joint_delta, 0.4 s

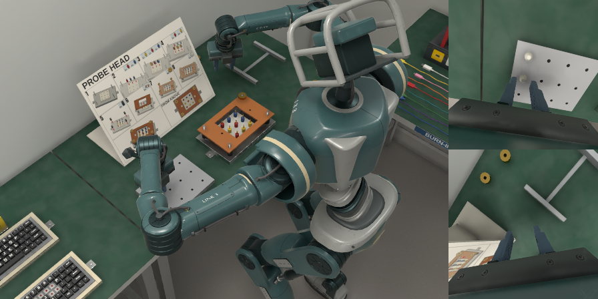R joints 88 26 -88 85 -105 92 -84, 547 -128 99, 18 -14 -97, -61 -79 0, 42. L joints 111 80 -122 120 -92 79 -141, 361 360 53, 0 0 -100, 0 -100 0, 28. Torso joints 331. Base. Camera -385 871 1357, 43 -45 -78, -74 -68 -1

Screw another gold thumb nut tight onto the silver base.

R499463468355417375273500 B500500500
